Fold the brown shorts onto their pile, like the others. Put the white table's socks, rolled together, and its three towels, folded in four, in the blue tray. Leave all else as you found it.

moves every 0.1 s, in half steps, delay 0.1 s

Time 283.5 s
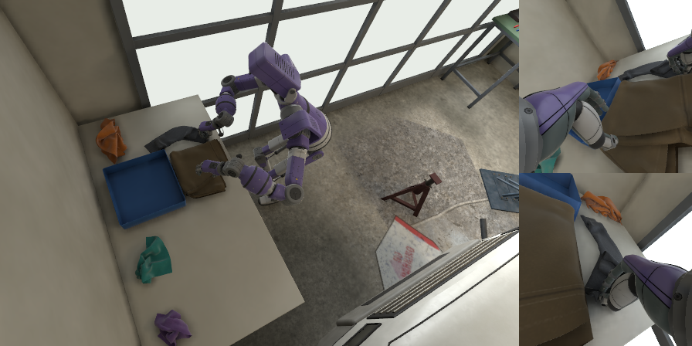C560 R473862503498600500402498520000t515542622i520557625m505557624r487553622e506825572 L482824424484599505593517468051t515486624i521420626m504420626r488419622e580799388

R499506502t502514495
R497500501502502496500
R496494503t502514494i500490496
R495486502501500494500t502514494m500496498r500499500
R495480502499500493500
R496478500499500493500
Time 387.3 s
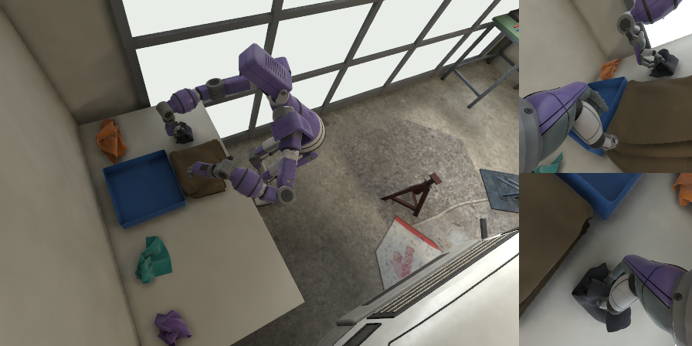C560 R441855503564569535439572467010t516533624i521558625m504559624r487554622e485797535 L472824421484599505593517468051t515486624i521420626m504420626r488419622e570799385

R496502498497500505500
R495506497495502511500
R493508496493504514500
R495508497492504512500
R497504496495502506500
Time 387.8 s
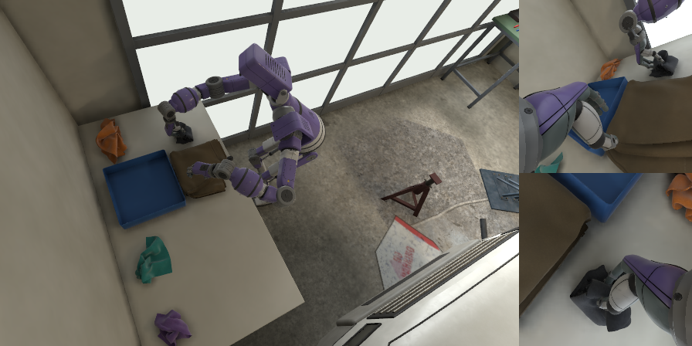C560 R440856502559574532434567466010t516533624i521558625m504559624r487555622e484799542 L472824421484599505593517468051t515486624i521420626m504420626r488419622e570799385

hold
R500500500i499488495
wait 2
Ri500488496m500495499
hold
R498500499498500504500
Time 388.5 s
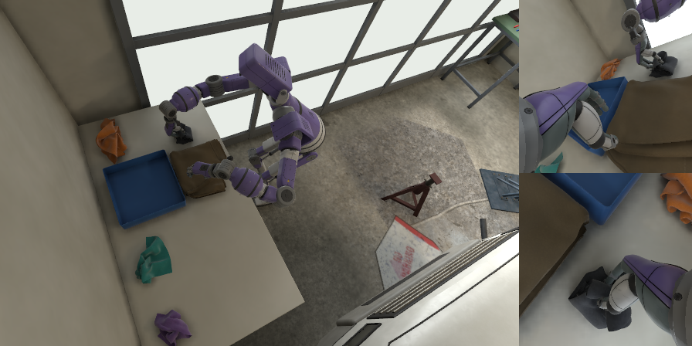C560 R439857502557576529432564465010t516533624i521558625m504559625r487555622e484800544 L472824421484599505593517468051t515486624i521420626m504420626r488419622e570799385

R498500499496500507500
R498502499495500511500t501516495i499490496m501496498
R498502499494500513500t500514496i499491497m500497499
R496500498493500514500t500512497i500493498m500498499r500500499
R496500500491500513500t500507499i500497499m500499500r500503500e499502538
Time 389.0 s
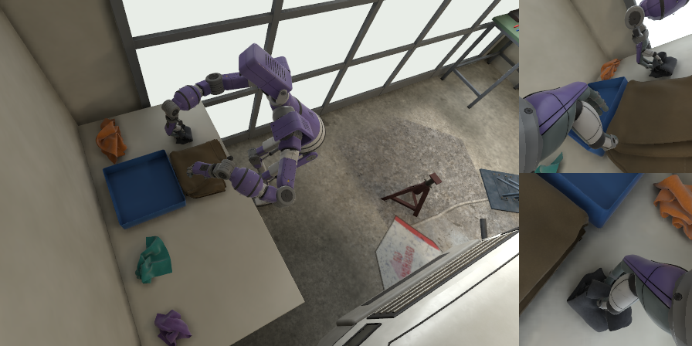C560 R438857501551582526427557463011t516533624i521559626m504559625r487555622e484801550 L472824421484599505593517468051t515486624i521420626m504420626r488419622e570799385

R496500498490500515500t499498500i500504499m500504500r501508500
R496498498491500518500t499501500i500501499m500501500r501505500
R496498498490500520500t499496499i500505499m500505499r501508499
R495498497488500521500t499500500i500501500m500501500r500502499
R495500497487500522500t499494499i500507500m501507500r500506500
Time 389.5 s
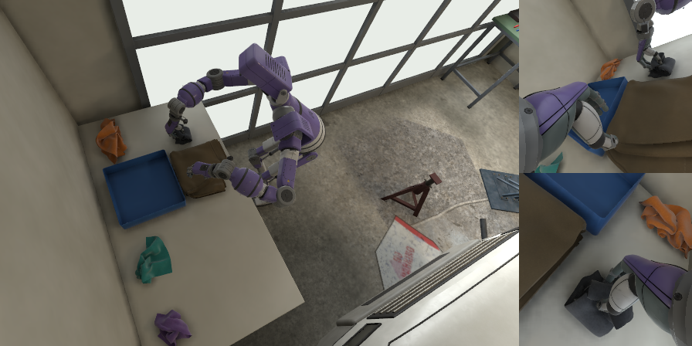C560 R437857501537591519419542458020t515529625i521564625m504564625r488564622e484803560 L472824421484599505593517468051t515486624i521420626m504420626r488419622e570799385

R496500498488500523500t500497499i500502500m500502500r500502500
R498498499488500523500t500493499i500505500m500505500r500506500
R498494499488500523500t500496500i500501500m500501500r500503500
R500492500487500522500t500495500i500503500m500503500r500504500
R502488501488500521500t501496500m500502500
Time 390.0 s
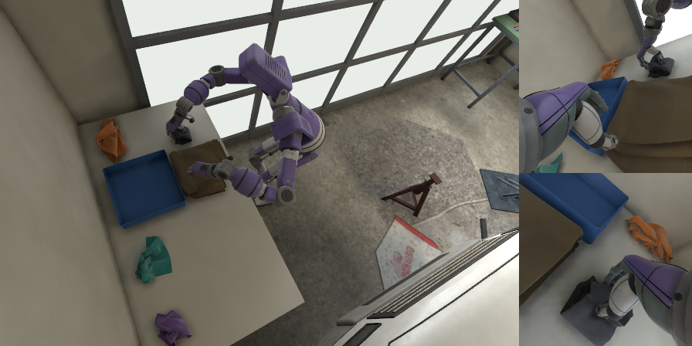C560 R435856500517598509413519455033t514522624i521570625m504570625r488570622e487806570 L472824421484599505593517468051t515486624i521420626m504420626r488419622e570799385

R502486501489500522500t501496500i500503500m500503500r500503500
R502484501490500520500t501497500
R502482501493502514500i500504500m500504500r500504500
R501482503497506505500t500501501i500503500m500503500
R502480501500506500500t500498501i500505500m500505500r500505500
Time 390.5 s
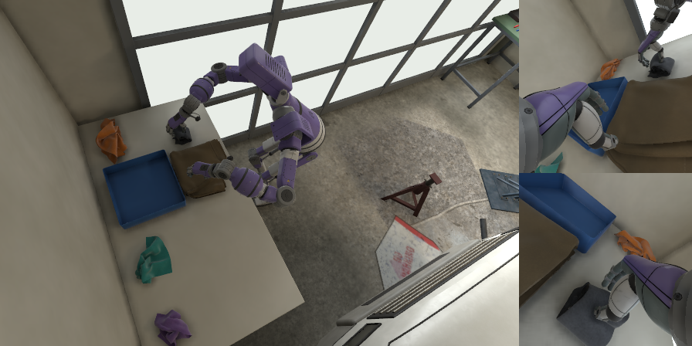C560 R435852500501600501411501455042t515517624i521574625m504574626r488575622e489808578 L472824421484599505593517468051t515486624i521420626m504420626r488419622e570799385

R504476502501506498500t500500501i500502500m500502500r500502500
R505474503t500496500i500505500m500505500r500505500
R506476505501506498500t500500499i500501500m500500499r499500500
R506480505t500496500i500504500m500504500r500504500e497484505
R505486503t500497500
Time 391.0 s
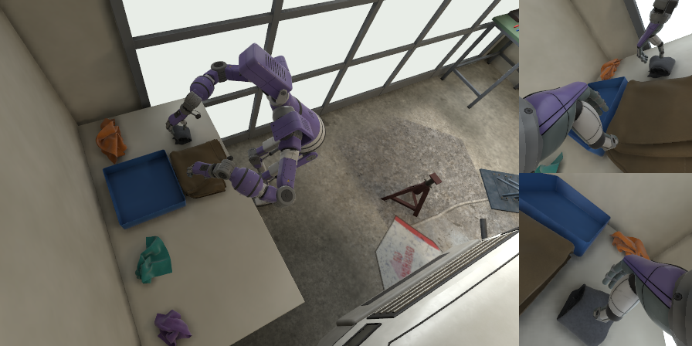C560 R436846501502600501408502460049t515515624i521579625m504579625r487579622e489806579 L472824421484599505593517468051t515486624i521420626m504420626r488419622e570799385

R502492501500502500500
hold
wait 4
R502500501t500498500i500502500m500502500r500502500
hold
R504500502500498500500t500495500i500505500m500505500r500505500
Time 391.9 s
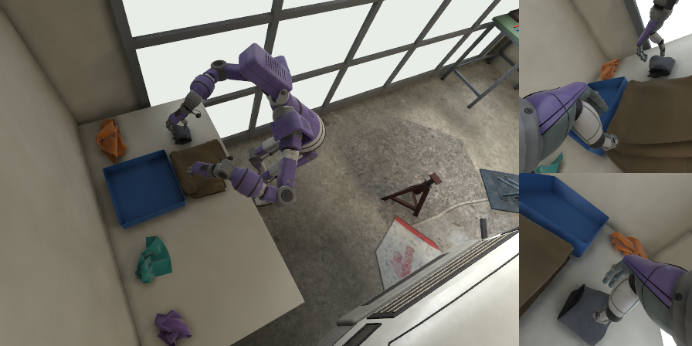C560 R437845501502600501408502461056t515512625i521582625m504582626r488583622e488805579 L472824421484599505593517468051t515486624i521420626m504420626r488419622e570799385

R504500500499498502500t500498500i500502500m500502500r500502500
R505502498t500493500i500506500m500506500r500506500
R505502498t500497500i500502500m500502500r500502500
R506502501500498500500t500493500i500507500m500507500r500507500
R505502503t500497500i500503500m500503500r500503500
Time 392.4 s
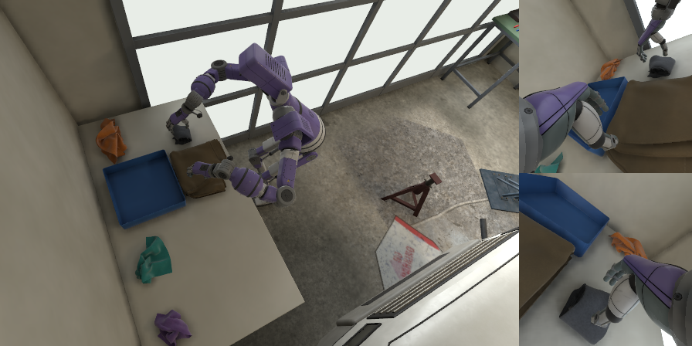C560 R438845501501600501408501460069t515505625i521589625m504589626r488589622e489805580 L472824421484599505593517468051t515486624i521420626m504420626r488419622e570799385

R505502503499498502500t500492500i500507500m500507500r500507500
R506504501t500497500i500503500m500503500r500503500
R506506501499498502500t500493500i500507500m500507500r500507500
R505510503499498502500t500497500i500504500m500504500r500504500
R505520503499496502500t500495500i500505500m500506500r500506500
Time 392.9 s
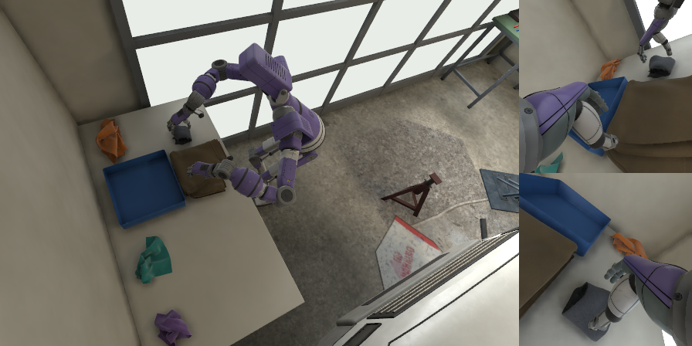C560 R439846501500600500409500458088t515495625i521599626m504598626r488599622e490806582 L472824421484599505593517468051t515486624i521420626m504420626r488419622e570799385

R505530503499496502500t500496499
R505534503499496502500i500502500
R504536502499498502500
R502536501498498504500
R500536500
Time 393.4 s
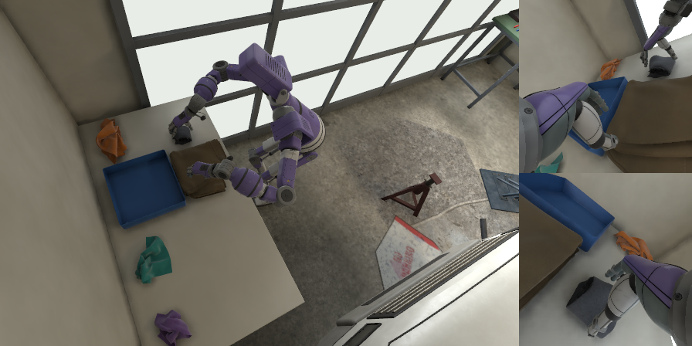C560 R440854502498600499410498456096t515491624i521601626m504602626r487603622e492811583 L472824421484599505593517468051t515486624i521420626m504420626r488419622e570799385

R500526500
R500518500
R500508500
R500504500
hold
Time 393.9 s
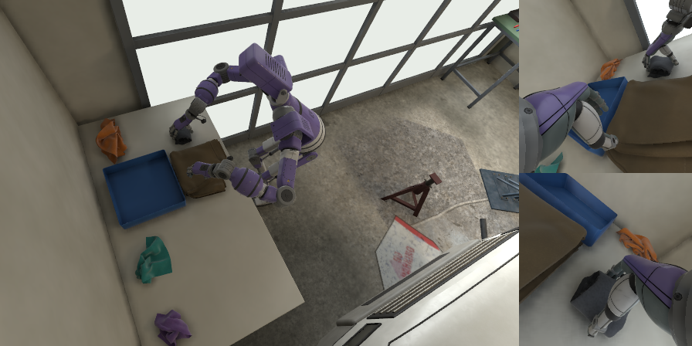C560 R441859502497600499411497455096t515491624i521601626m504602626r487603622e493813583 L472824421484599505593517468051t515486624i521420626m504420626r488419622e570799385

hold
R500500500499500502500t500504501i499500500m500498500r500498500
Ri500502499m500500499r500495500
Rt500509502i500498500m500499500
Rt500504500i500498500m500496500
R500500500499502502500i500495499m500495500r500496500
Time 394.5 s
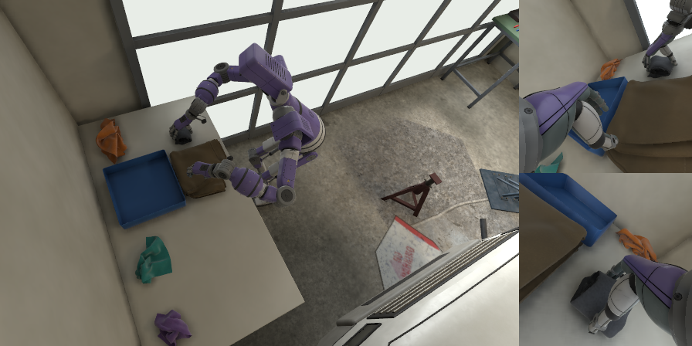C560 R440859502496600498411496455090t515495625i521599626m504601625r488599622e493813584 L472824421484599505593517468051t515486624i521420626m504420626r488419622e570799385

Rt500501499i500496498m500493500r500496500
Rt500503499i500496498r500496500
Rt500504500i500500499m500495500r500496500
R501498498499500502500t500505500i500496500m500495500r500496500
Rt500506500i500495500m500495500r500496500
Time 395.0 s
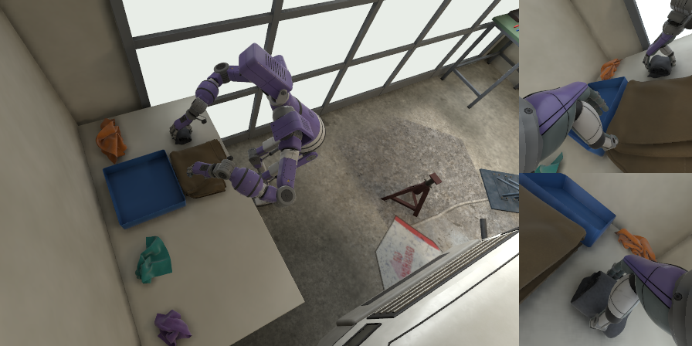C560 R440859502496600498410495456076t515501624i521592625m504593625r488593622e493813584 L472824421484599505593517468051t515486624i521420626m504420626r488419622e570799385

R500500500i500495500m500495500r500495500
R499500502499500502500t500505500i500495500m500495500r500495500
R500500500t500505500i500495500m500495500r500495500
Rt500505500i500495500m500495500r500495500
Rt500505500i500495500m500495500r500495500
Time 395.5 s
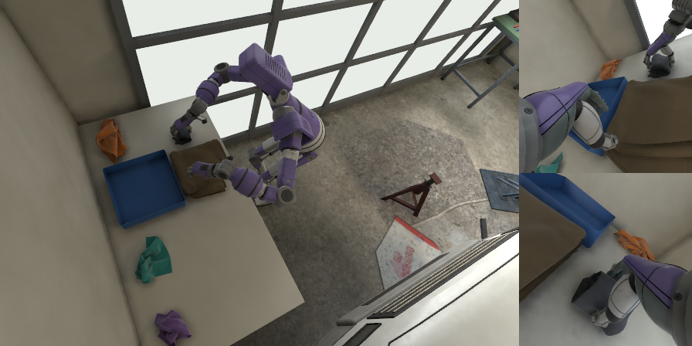C560 R440859502494600497410493456061t515508624i521584625m504585625r488586622e494813584 L472824421484599505593517468051t515486624i521420626m504420626r488419622e570799385

R500500500499500502500t500505500i500495500m500495500r500495500
Rt500504500i500495500m500495500r500495500
Rt500504500i500495500m500495500r500495500
Rt500504500i500495500m500495500r500495500
R500500500499500502500t500507500i500495500m500495500r500495500
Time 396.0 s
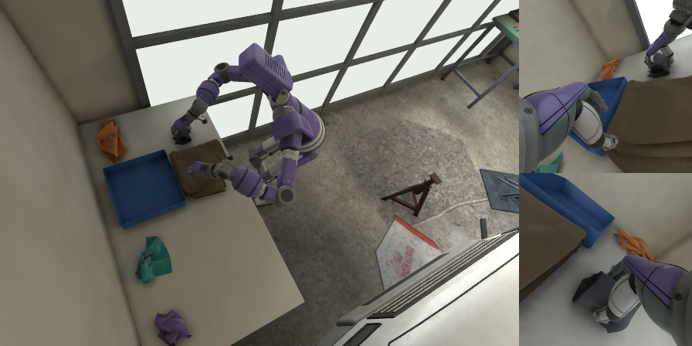C560 R440859501493600497410492456047t515514624i521576625m504577625r488578622e494814584 L472824421484599505593517468051t515486624i521420626m504420626r488419622e570799385

Rt500504500i500495500m500495500r500495500
Rt500506500i500495500m500495500r500494500
R500500500499500502500i500495500m500495500r500494500
Rt500507500i500495500m500495500r500494500
Ri500494500m500494500r500494500
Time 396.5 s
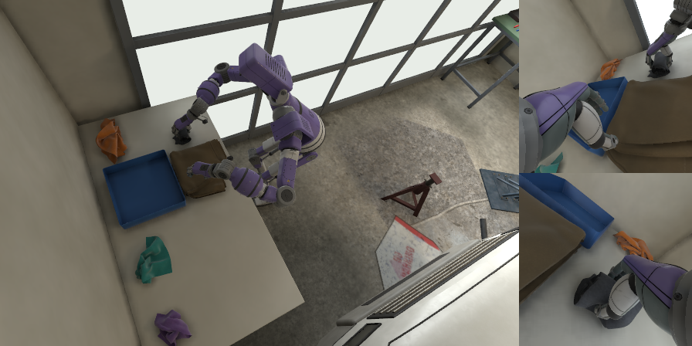C560 R440859501492600496411491456033t515521625i521569626m504569626r488570622e494814585 L472824421484599505593517468051t515486624i521420626m504420626r488419622e570799385

Rt500505500
Rt500506500i500494500m500494500r500495500
Rt501506500
Rt501507499
Rt501504499i500496499m500498499r500497499
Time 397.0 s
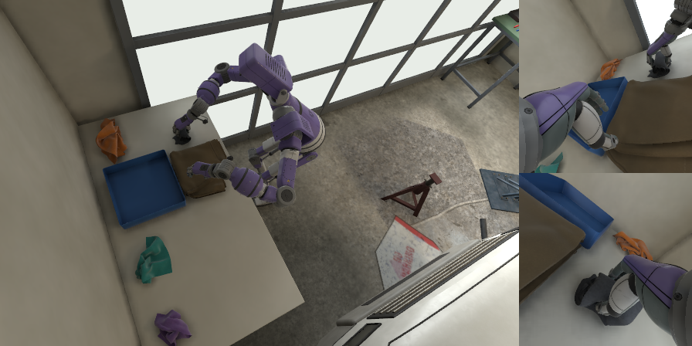C560 R440859501492600496411491456022t514526625i521563626m504562626r488562622e494814585 L472824421484599505593517468051t515486624i521420626m504420626r488419622e570799385

Rt501511497i500493498m500496498r500492499
Rt501517496i500489497m500494498
Rt502520494i500488496m501494498
hold
Rm500495498
Rm500495498
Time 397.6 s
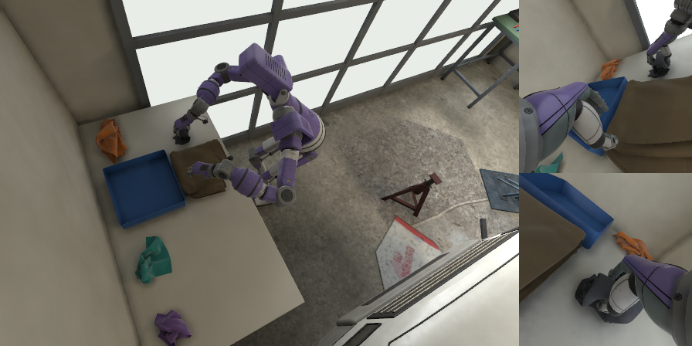C560 R440859501492600496411491456014t515530624i522559626m504559625r487556623e494814585 L472824421484599505593517468051t515486624i521420626m504420626r488419622e570799385

Rr500497500
hold
Ri499489496
Rt502518495
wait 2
Rm500494498
R500498500
R498486499e495488502
R498470499r500497499e492480503
R496454498498500499500
R495444497
R493440496
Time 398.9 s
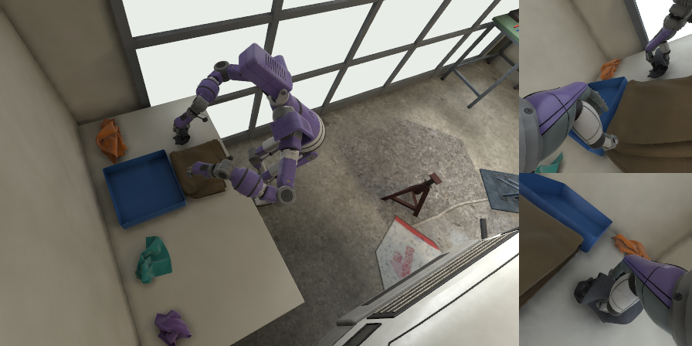C560 R440853501492600496411491456014t515530624i521559625m504559625r487555623e493811585 L472824421484599505593517468051t515486624i521420626m504420626r488419622e570799385

R491442496
R492444494
R490444493
R487444491499500502500
R485444490e485466486
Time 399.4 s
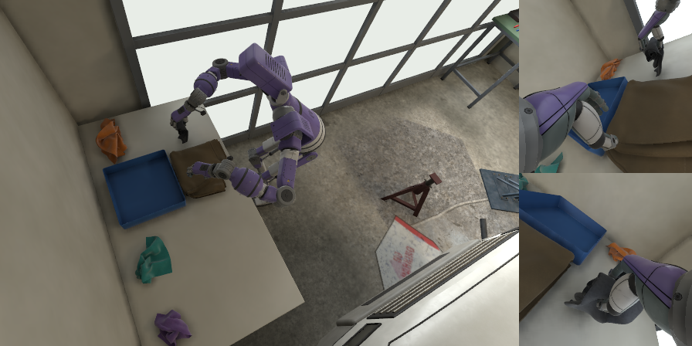C560 R438838500492600495411491456014t515530624i521559625m504559625r487555623e490805583 L472824421484599505593517468051t515486624i521420626m504420626r488419622e570799385

R486444488
R484446488
R482448487
R482450487
R486462488499500502500
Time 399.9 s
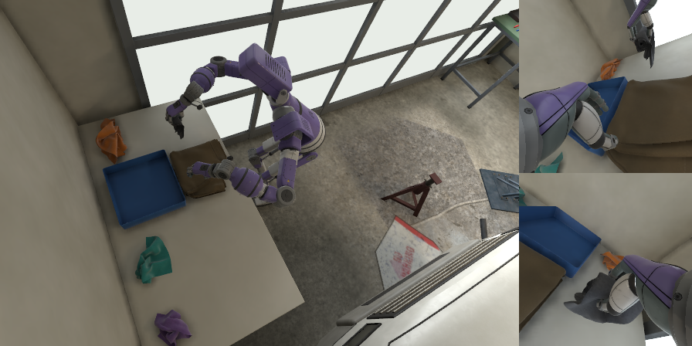C560 R434824497492600495411490456014t515530624i521559625m504559625r487555623e486797579 L472824421484599505593517468051t515486624i521420626m504420626r488419622e570799385

R490476493
hold
hold
R500500500
hold
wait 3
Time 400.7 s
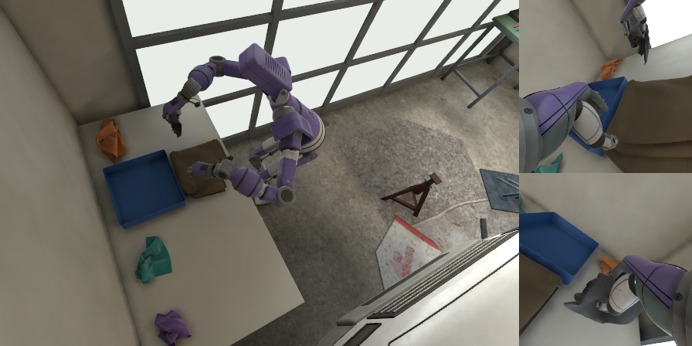C560 R432819495491599494411489456014t515530624i521559625m504559625r487555623e485794576 L472824421484599505593517468051t515486624i521420626m504420626r488419622e570799385

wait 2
B504502502
B514507508
B528514516
B541520523
B549525527
B555528530
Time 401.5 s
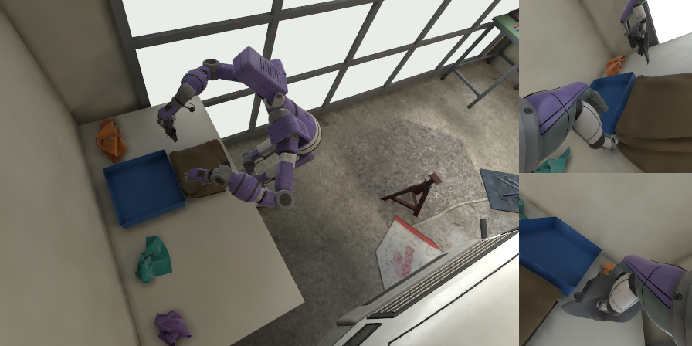C560 R424818482491599494413489453014t515530624i521559625m504559625r487555623e474794565 L468824410483599504594517472051t515486624i521420626m504420626r488419622e566799377

B555528531
B552527530
Ri499488496 B547524527
B538519521
B525513514
